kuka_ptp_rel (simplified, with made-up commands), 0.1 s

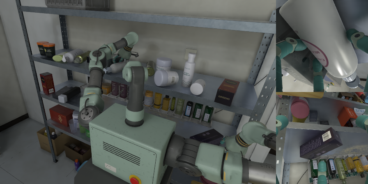R joints 25 105 -26 139 117 -67 -15, 329 -356 1146, 29 25 -92, 22 92 32, 118, tips 0 -67 147, 58 33 147, -58 34 147. L joints 125 33 -107 57 135 -141 141, 596 426 1399, 15 50 -86, -24 -82 -52, 62, tips 0 51 146, 23 -24 144, -23 -24 144. Torso joints 499. Base. Camera -424 -222 1766, 81 39 -44, 45 -89 5

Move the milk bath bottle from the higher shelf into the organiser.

R: GRIP(118.2)
L: PTP_REL {A1 0.19, A2 -0.08, A3 -0.15, A4 0.04, A5 0.30, A6 -0.13, A7 0.17}
L: GRIP(65.6)
L: SET_thumb({thumb_x 0.0, thumb_y 1.8, thumb_z 0.0})
L: SET_middle({middle_x -0.9, middle_y -0.6, middle_z -0.3})
